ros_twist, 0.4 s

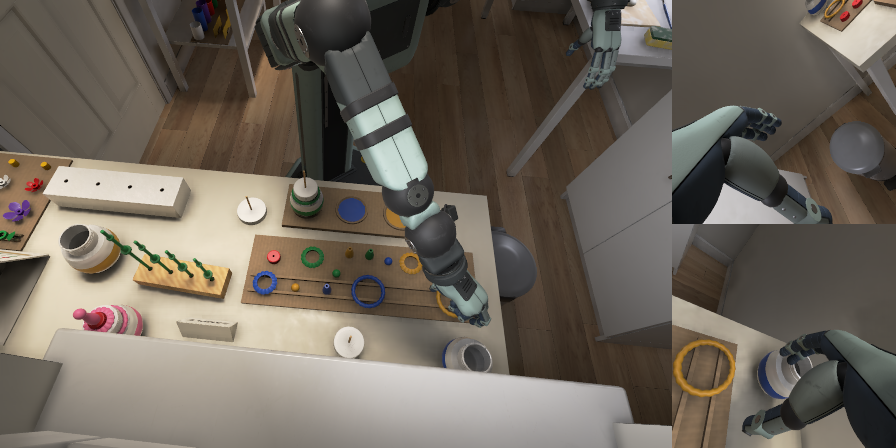R 635 -215 866, 1 0 -100, 96 29 1, 73, tips 12 -3 104, 20 82 105, 5 82 105, -8 34 55. L 398 351 959, 1 0 -100, -87 49 -1, 81, tips 12 15 101, 17 -94 101, 4 -95 103, -10 -95 100. Base. Camera 645 -497 1478, -38 28 -88, 56 83 2

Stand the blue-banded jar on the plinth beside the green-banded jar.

right_twist: {linear: {x: 0.187, y: -0.043, z: 0.018}, angular: {x: -0.01, y: 0.01, z: 0.02}}
right_gripper: {position: 0.073}
right_thumb: {thumb_x: 0.000, thumb_y: 0.000, thumb_z: 0.000}
right_index: {index_x: 0.000, index_y: 0.000, index_z: 0.000}
right_middle: {middle_x: 0.000, middle_y: 0.000, middle_z: 0.000}
right_ring: {ring_x: 0.000, ring_y: 0.000, ring_z: 0.000}
left_twist: {linear: {x: 0.000, y: 0.000, z: 0.000}, angular: {x: 0.00, y: 0.00, z: 0.00}}
left_gripper: {position: 0.081}
left_thumb: {thumb_x: 0.000, thumb_y: 0.000, thumb_z: 0.000}
left_index: {index_x: 0.000, index_y: 0.000, index_z: 0.000}
left_middle: {middle_x: 0.000, middle_y: 0.000, middle_z: 0.000}
left_ring: {ring_x: 0.000, ring_y: 0.000, ring_z: 0.000}
cmd_vel: {linear: {x: 0.000, y: 0.000}, angular: {z: 0.000}}
